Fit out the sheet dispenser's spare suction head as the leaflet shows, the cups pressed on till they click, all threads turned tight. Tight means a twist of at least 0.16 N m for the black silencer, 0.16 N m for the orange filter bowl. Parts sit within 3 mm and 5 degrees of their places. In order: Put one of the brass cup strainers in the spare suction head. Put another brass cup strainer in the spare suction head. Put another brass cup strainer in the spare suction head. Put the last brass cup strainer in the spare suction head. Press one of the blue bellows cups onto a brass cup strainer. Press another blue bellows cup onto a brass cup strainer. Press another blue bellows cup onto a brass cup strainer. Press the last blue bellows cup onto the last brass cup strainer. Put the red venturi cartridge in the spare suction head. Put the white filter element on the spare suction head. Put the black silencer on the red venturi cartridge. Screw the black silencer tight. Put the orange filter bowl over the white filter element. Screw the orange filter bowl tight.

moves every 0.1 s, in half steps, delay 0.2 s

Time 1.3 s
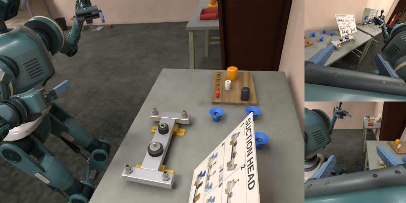C534 R416579394519518596597480485110e354623345 L417572525532523408405500467110e356619587

hold
B501501497
B504505489
B509511478
B514516466
B518520456
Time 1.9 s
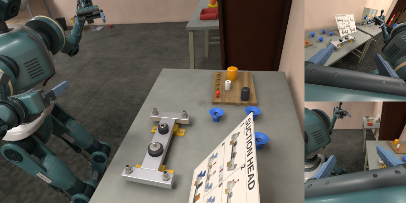C534 R416579394520518596597480483110e354623346 L418572525531523408405500469110e358619587

B522525447
B526528440
B529530433
B531532428
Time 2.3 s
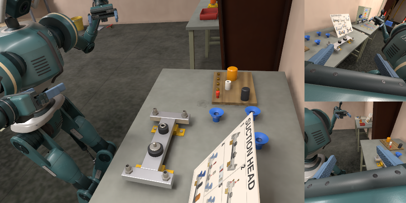C534 R414579393535518592593480469110e347623354 L436572522517523404401500483110e381619592

B532534424
B532534424
B532534424
B532534425
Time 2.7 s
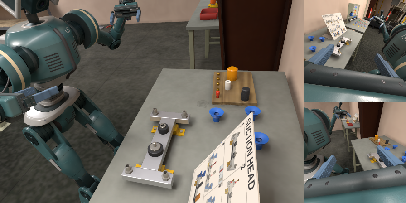C534 R412579392554518582584480449110e338623368 L462572514495523403400500505110e422618594

B531533427
B528530434
B525527440
B521523448
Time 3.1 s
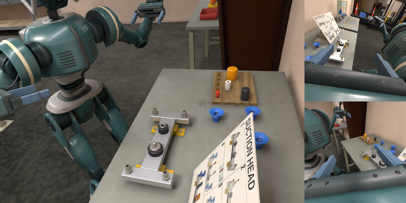C534 R410579392571518568571480432110e331623385 L485572500474523406404500527110e465618586

B518519458
B513515468
B509510478
B504505489
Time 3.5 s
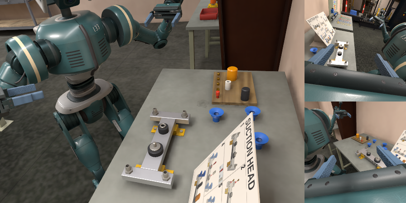C534 R408579392579518558561480423110e329623398 L497572488461523411408500540110e493618575

hold
hold
hold
hold
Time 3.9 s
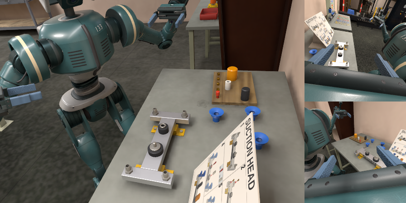C534 R407579392581518555558480421110e329623401 L500572485458523412410500543110e500618571

L513512501502494501500
L527528503506486501460
L545544507510476502460
L559558509514468504460
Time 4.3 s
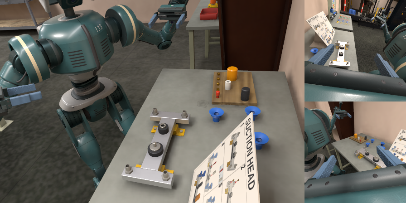C534 R407579392581518555558480421110e329623401 L501573485459524412409500542110e499619571

L565564511515464505460
L567568512516464503460
L567568512516464503460
L565568511515464505460
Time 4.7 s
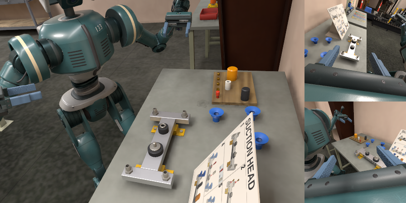C534 R407579392581518555558480421110e329623401 L513584487479531407402494521082e491623573

L564568513515464505468
L562568512516464503500e469498515
L560570513516464503500
L559570515516464503500
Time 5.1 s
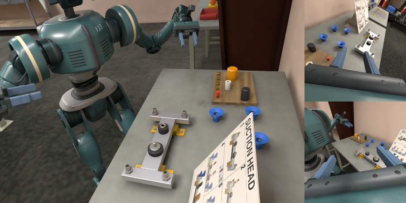C534 R407579392581518555558480421110e329623401 L529601490505543410401490490041e483626575

L559572515516462503500
L557572515516462503500
L554574516515464505500
L554576516515464505500
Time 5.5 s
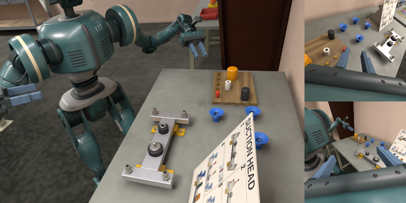C534 R407579392581518555558480421110e329623401 L541616493527553420408491463032e478625578

L552576517516464503500
L550576516516462503500
L549576518516462503500
L545572516516466503500
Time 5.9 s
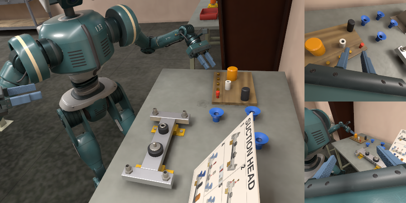C534 R407579392581518555558480421110e329623401 L553632497545562436421494439032e476626577

L536558514512472503500
L525540509508480501500
L513520506504490500500
hold
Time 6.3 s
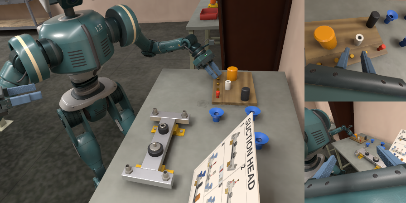C534 R407579392581518555558480421110e329623401 L561645500556568453436499423032e478630573

hold
hold
L499512497
L498524495501500503500
L498528495
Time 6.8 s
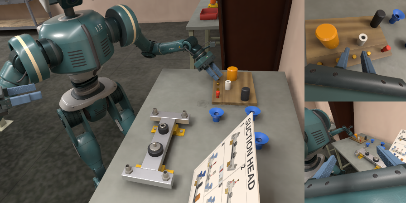C534 R407579392581518555558480421110e329623401 L563648500558569456440500420032e478631572

L499526497
L498522499
L500514500
L500506500
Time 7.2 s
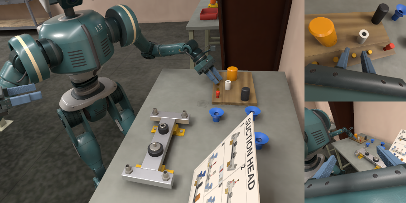C534 R407579392581518555558480421110e329623401 L562652499557570457440500420032e477632571

hold
hold
L500500500500500500477
hold
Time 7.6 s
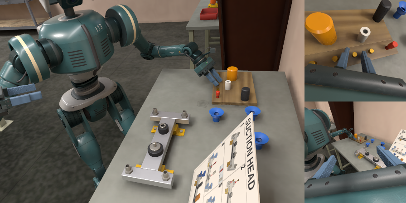C534 R407579392581518555558480421110e329623401 L562655499557570457440500420032e477633571

hold
hold
hold
hold
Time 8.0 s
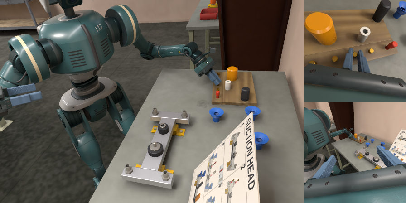C534 R407579392581518555558480421110e329623401 L562655499557570457440500420013e477633571

L500500500500500500495
hold
L500500500500500500504
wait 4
L500492500
L500484500
L500476500
L497468497500502500500
L475450472500512500500
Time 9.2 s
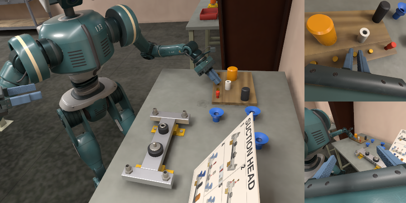C534 R407579392581518555558480421110e329623401 L562653499557570457440500420013e477632571

L453434444500522500500
L440430429500526500500
L435436425500528500500
L432446422500530500500
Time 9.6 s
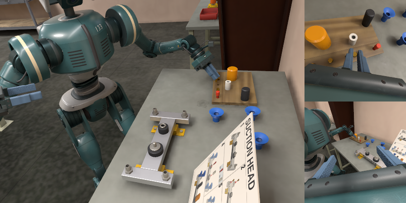C534 R407579392581518555558480421110e329623401 L557643493553570452433500426013e481630572

L431454419500530500500e562476484
L428466415500528500500
L426478415500528500500
L424492411500528500500
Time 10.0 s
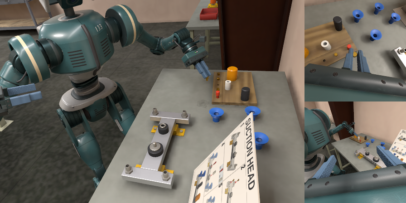C534 R407579392581518555558480421110e329623401 L543631476542570442419500441013e493626569

L424504411500530500500
L425514414498530499500
L426522416497528501500
L440526429499524502500
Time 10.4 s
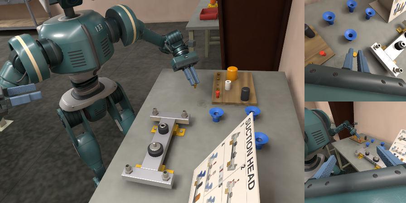C534 R407579392581518555558480421110e329623401 L526629457529570435408501460013e506623560

L457524448500518500500
L476514474
hold
hold
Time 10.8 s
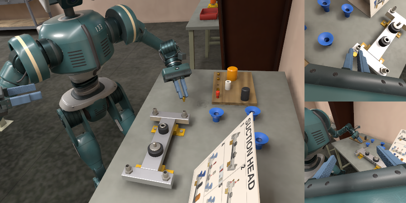C534 R407579392581518555558480421110e329623401 L513633443518570431403501476013e509629547

hold
L503502477
L505504459
L504504458
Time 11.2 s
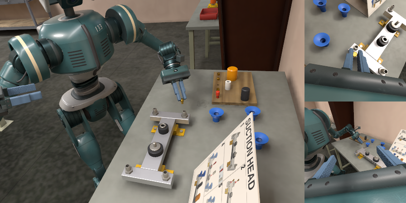C534 R407579392581518555558480421110e329623401 L512634442517569430403500477013e508630546

L502504470
L503506484
L501510492
L501512498
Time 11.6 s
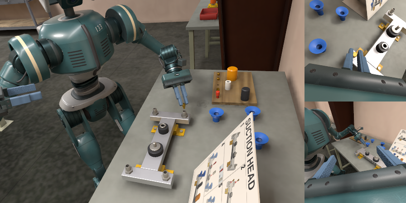C534 R407579392581518555558480421110e329623401 L513634434517570430403500477013e509632538

L500514500
hold
hold
hold
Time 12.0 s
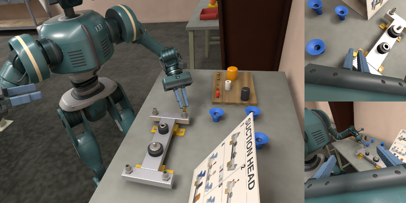C534 R407579392581518555558480421110e329623401 L513637433517569430403500477013e508633538

L500508500
L500512500500500500515
L500510500
hold
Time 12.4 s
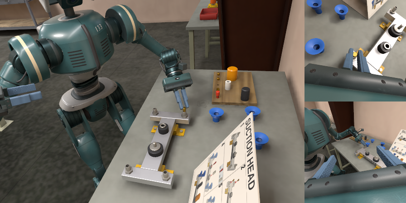C534 R407579392581518555558480421110e329623401 L513638433517569430403500477013e508633538

hold
hold
hold
L500486500
L504474506500498500504
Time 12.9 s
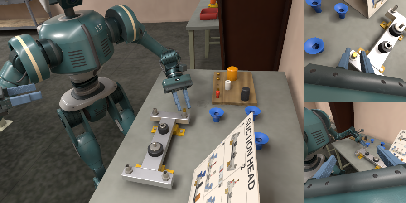C534 R407579392581518555558480421110e329623401 L513639433517569430403500477028e508634538

L530468535500488500500
L559468570498476499500
L572476589498468499500
L574488590498468499500e482472584
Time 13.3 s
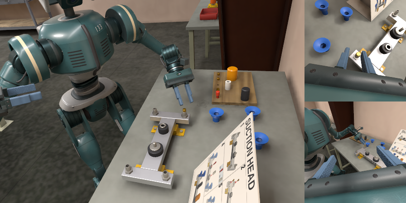C534 R407579392581518555558480421110e329623401 L518634438521569431404501471032e509632540

L575504588498468499500e467480579
L576518591498468499500e453488575
L574528590498468499500
L571536586498468499500
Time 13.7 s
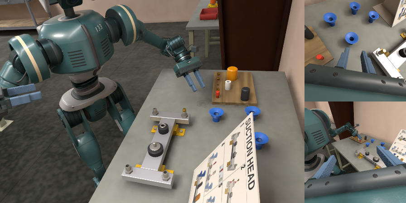C534 R407579392581518555558480421110e329623401 L531632455535568436412500452032e506625558

L569542586498468499500
L564544581498468499500
L556540571500472500500
L545532557500478500500
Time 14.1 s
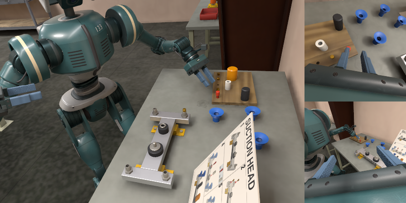C534 R407579392581518555558480421110e329623401 L547639474549567445426500433032e493626569

L529522537501486498500
L519514522501490498500
L509506510
L503502503
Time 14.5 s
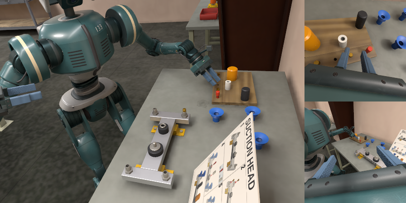C534 R407579392581518555558480421110e329623401 L557646487558567454438500421032e485628572

hold
hold
L503514497
L506526496
L506532496
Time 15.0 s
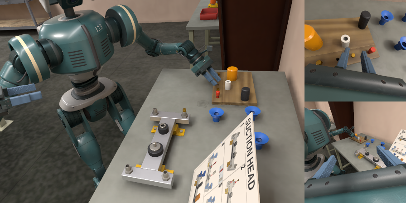C534 R407579392581518555558480421110e329623401 L558647488559567455440500420032e484629572

L503530497
L503522497
L501514498
L500506500
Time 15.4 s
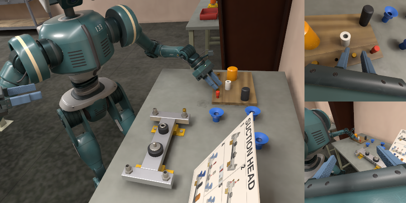C534 R407579392581518555558480421110e329623401 L559653487559567455440500420032e483631570

hold
hold
L500500500499500502477
hold
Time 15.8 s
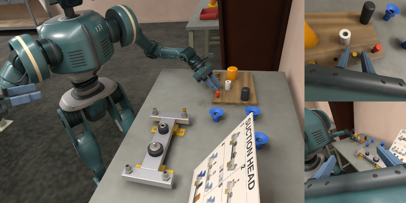C534 R407579392581518555558480421110e329623401 L559655487559567455440500420032e483631570

hold
hold
L500500500
hold
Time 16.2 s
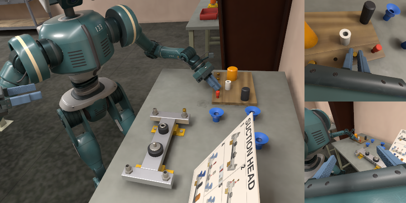C534 R407579392581518555558480421110e329623401 L559655487559567455440499420013e483631570

L500500500501500498495
L500500500500500500504
L500500500500500500500
hold
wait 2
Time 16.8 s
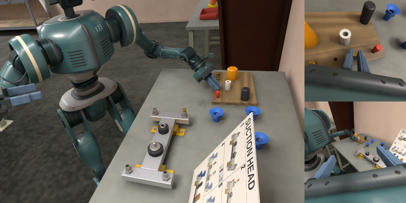C534 R407579392581518555558480421110e329623401 L559655487559567455440500420013e483631570

hold
L500494500
L500486500
L500476500
L498466495e517486506
L483446470500508500500
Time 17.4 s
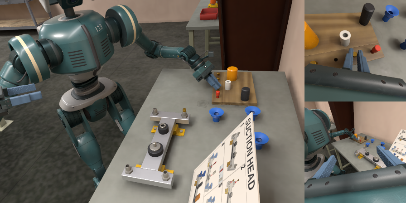C534 R407579392581518555558480421110e329623401 L559653487559567455440500420013e483631570

L469428442500516500500
L457428424500520500500
L453436418500522500500
L450450412500522500500
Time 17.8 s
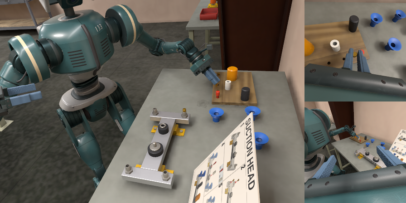C534 R407579392581518555558480421110e329623401 L556642481557567452435500424013e490628569

L448462407500520500500
L445476403500520500500
L442484400500522500500
L442492400500522500500
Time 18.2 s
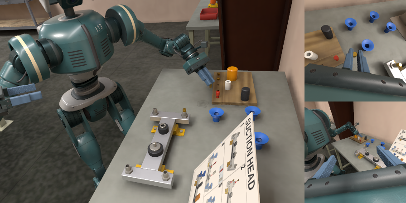C534 R407579392581518555558480421110e329623401 L545631462549567444424500435013e504626559

L443494398500520500500
L443494398500520500500
L442494400500522500500
L440494399499522502500
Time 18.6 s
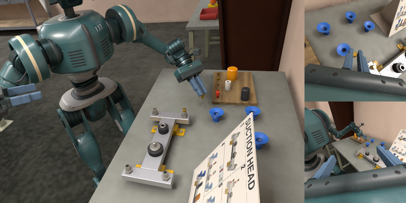C534 R407579392581518555558480421110e329623401 L531628437538567437414500448013e512630539

L442496400499520502500
L442496400498520499500
L443498402498522499500
L442502400500522500500
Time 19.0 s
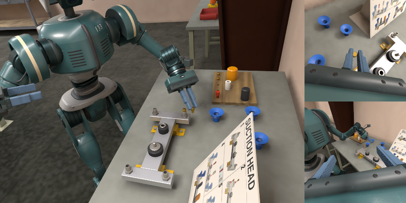C534 R407579392581518555558480421110e329623401 L518627415528567431407500462013e512632517

L444506400500520500500
L442512400499520502500
L443516402497520501500
L444520405497520501500
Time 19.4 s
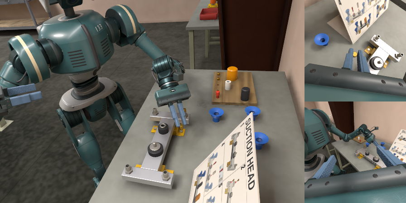C534 R407579392581518555558480421110e329623401 L507628396518567428403500476013e509630498

L450522412500518500500
L461520435500514500500
L477514459497510501500
L490508483
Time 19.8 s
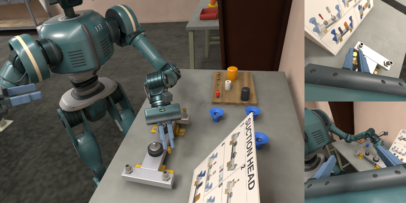C534 R407579392581518555558480421110e329623401 L494632373507567427400501492013e503627482

L498504495
hold
hold
L500502480
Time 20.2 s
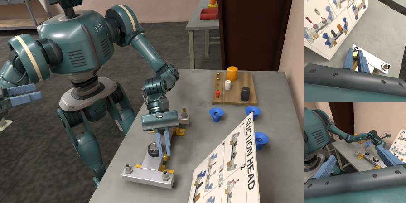C534 R407579392581518555558480421110e329623401 L491633370504566425400500495013e501626479

L497504462
L494504460
L495506472
L498508484
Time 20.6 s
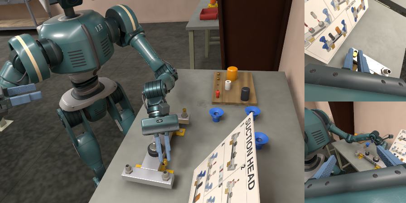C534 R407579392581518555558480421110e329623401 L491634364504567426400500495013e499624476

L500510491
L499512497
L500512500
L502508501
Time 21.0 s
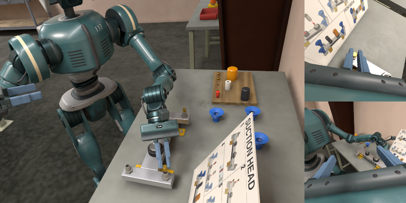C534 R407579392581518555558480421110e329623401 L490636361504566425400500495013e498623473

hold
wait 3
L502508501
L502514501501500498515
L502512501
